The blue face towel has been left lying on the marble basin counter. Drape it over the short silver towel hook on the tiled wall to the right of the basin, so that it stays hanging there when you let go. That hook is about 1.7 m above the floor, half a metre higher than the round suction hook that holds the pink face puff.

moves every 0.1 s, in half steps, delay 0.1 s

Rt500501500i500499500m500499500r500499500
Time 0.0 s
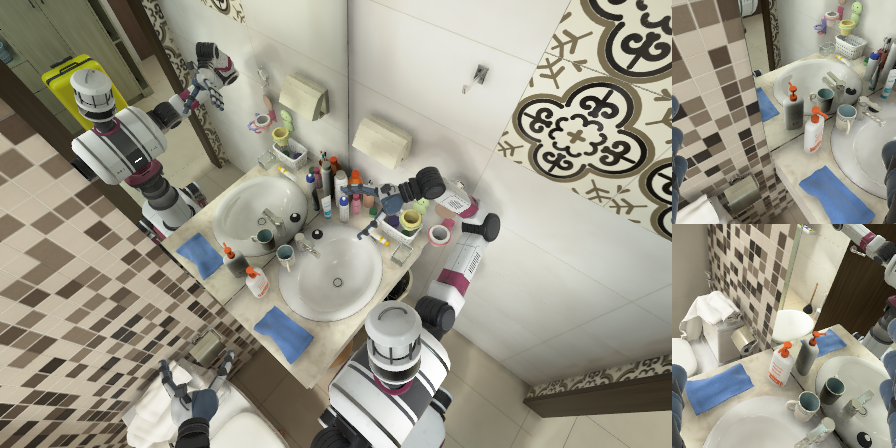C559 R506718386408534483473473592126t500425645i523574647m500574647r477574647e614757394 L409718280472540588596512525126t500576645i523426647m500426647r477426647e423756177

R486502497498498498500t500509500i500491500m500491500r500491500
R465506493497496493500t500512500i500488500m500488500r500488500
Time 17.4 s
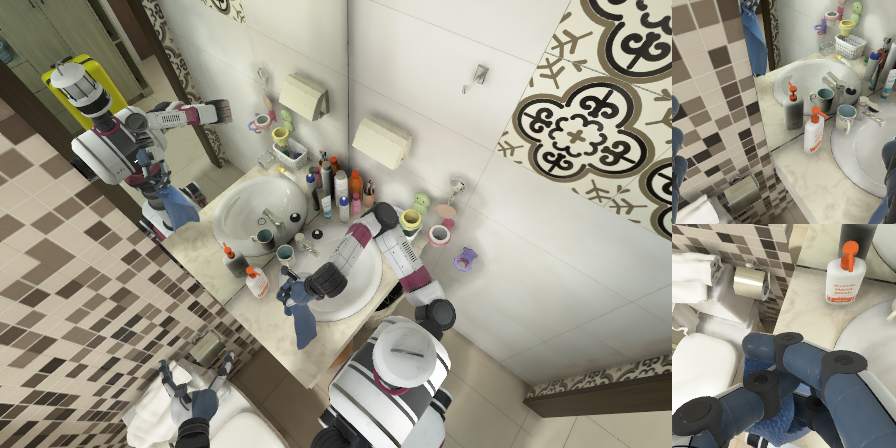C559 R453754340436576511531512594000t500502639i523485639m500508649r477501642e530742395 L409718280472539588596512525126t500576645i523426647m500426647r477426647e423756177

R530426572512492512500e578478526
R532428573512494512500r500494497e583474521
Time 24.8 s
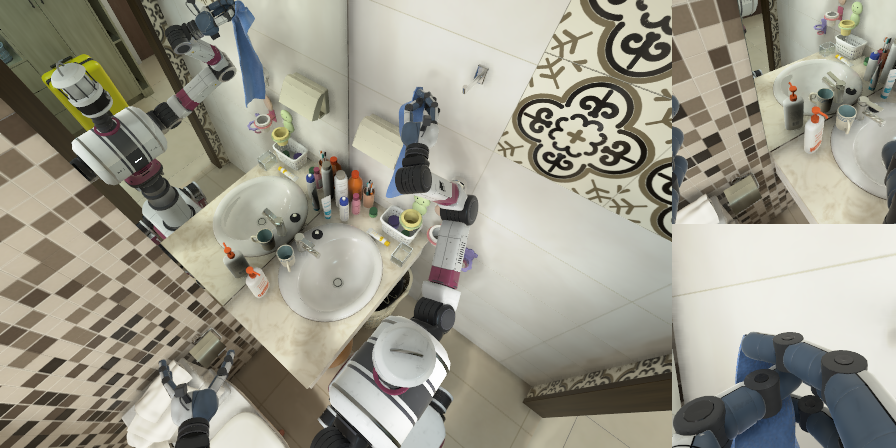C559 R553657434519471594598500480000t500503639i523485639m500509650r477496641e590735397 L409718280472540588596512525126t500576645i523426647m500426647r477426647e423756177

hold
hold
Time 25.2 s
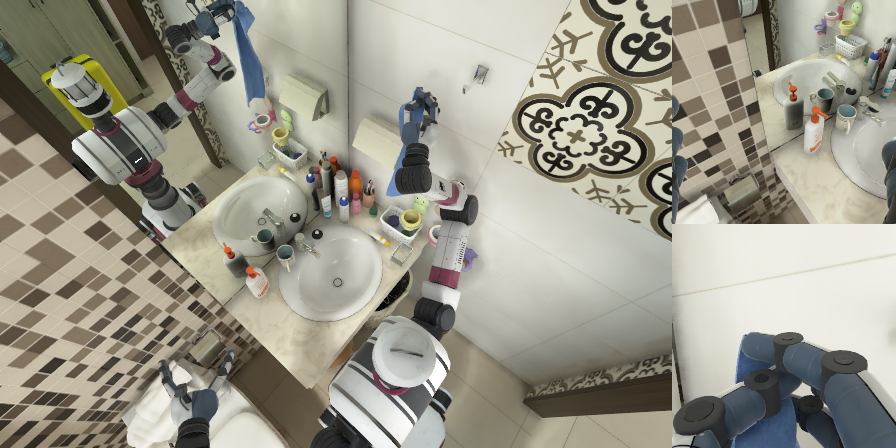C559 R553657434519471594598500480000t500503639i523485639m500509650r477496641e590735397 L409718280472540588596512525126t500576645i523426647m500426647r477426647e423756177

hold
hold
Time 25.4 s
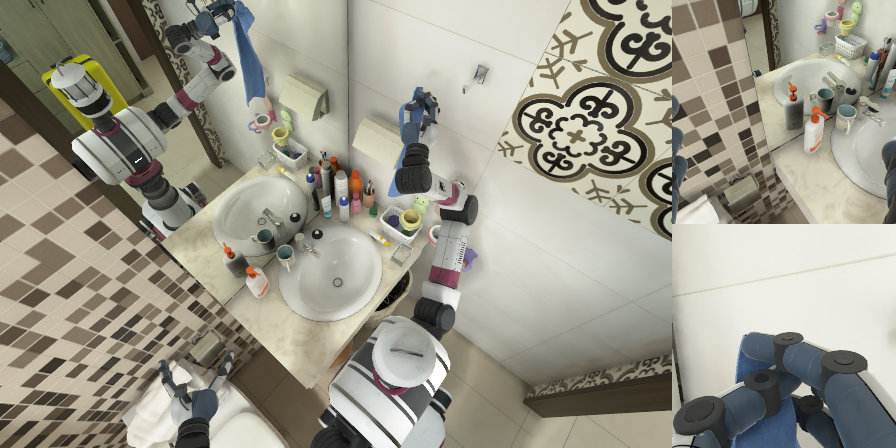C559 R553657434519471594598500480000t500503639i523485639m500509650r477496641e590735397 L409718280472540588596512525126t500576645i523426647m500426647r477426647e423756177

hold
hold
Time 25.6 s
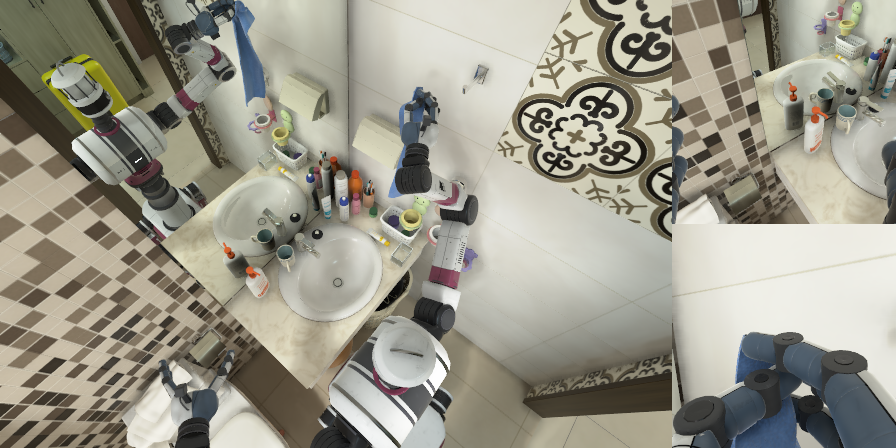C559 R553657434519471594598500480000t500503639i523485639m500509650r477496641e590735397 L409718280472540588596512525126t500576645i523426647m500426647r477426647e423756177

hold
hold
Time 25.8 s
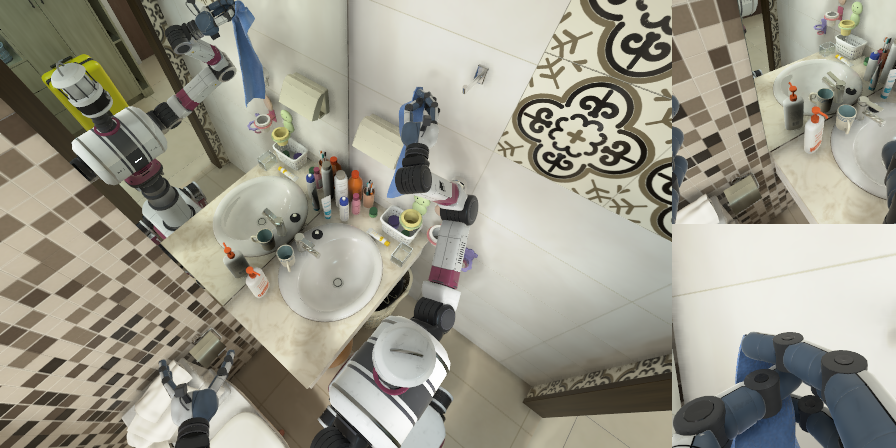C559 R553657434519471594598500480000t500503639i523485639m500509650r477496641e590735397 L409718280472540588596512525126t500576645i523426647m500426647r477426647e423756177

hold
hold
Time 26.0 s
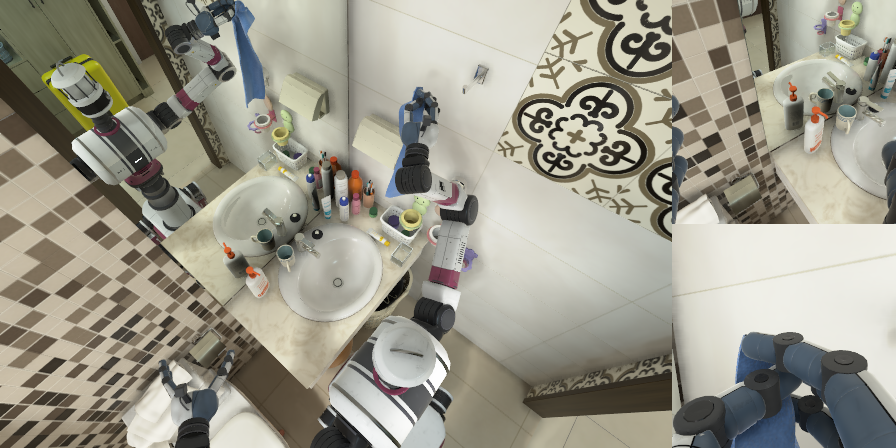C559 R553657434519471594598500480000t500503639i523485639m500509650r477496641e590735397 L409718280472540588596512525126t500576645i523426647m500426647r477426647e423756177

hold
hold
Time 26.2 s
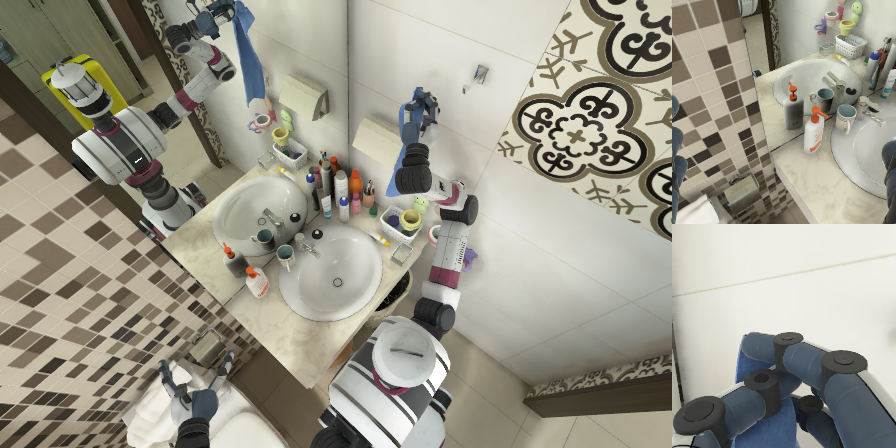C559 R553657434519471594598500480000t500503639i523485639m500509650r477496641e590735397 L409718280472540588596512525126t500576645i523426647m500426647r477426647e423756177

hold
hold
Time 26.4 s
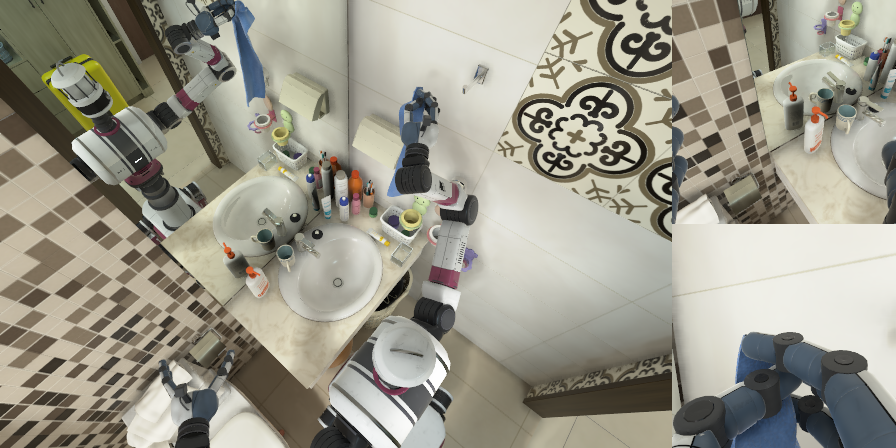C559 R553657434519471594598500480000t500503639i523485639m500509650r477496641e590735397 L409718280472540588596512525126t500576645i523426647m500426647r477426647e423756177

hold
hold
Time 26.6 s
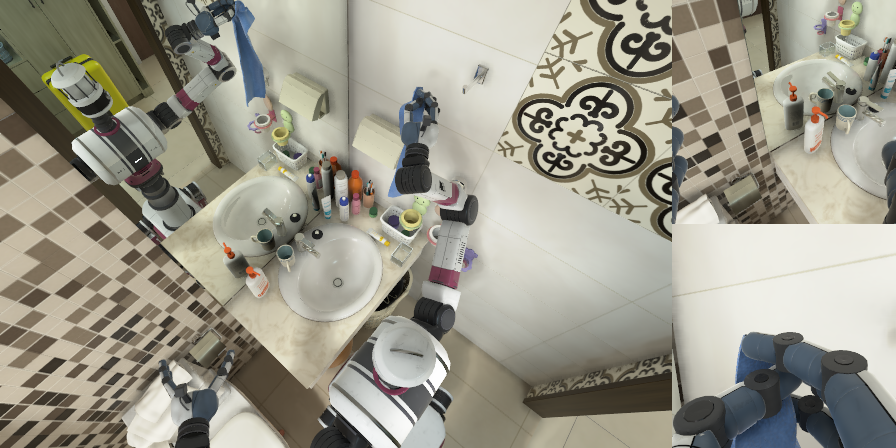C559 R553657434519471594598500480000t500503639i523485639m500509650r477496641e590735397 L409718280472540588596512525126t500576645i523426647m500426647r477426647e423756177

hold
hold
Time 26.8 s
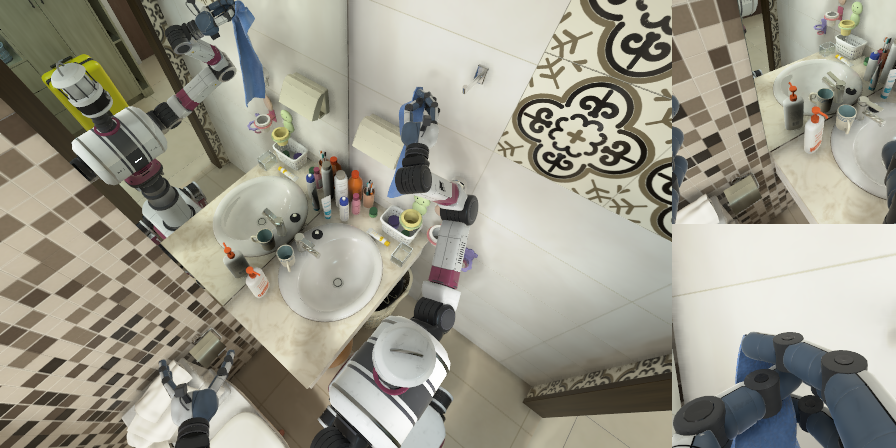C559 R553657434519471594598500480000t500503639i523485639m500509650r477496641e590735397 L409718280472540588596512525126t500576645i523426647m500426647r477426647e423756177

hold
hold
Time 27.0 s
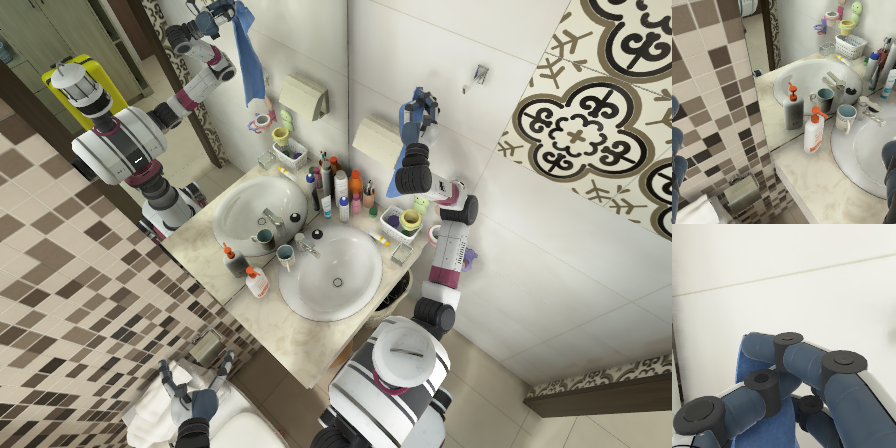C559 R553657434519471594598500480000t500503639i523485639m500509650r477496641e590735397 L409718280472540588596512525126t500576645i523426647m500426647r477426647e423756177

hold
hold
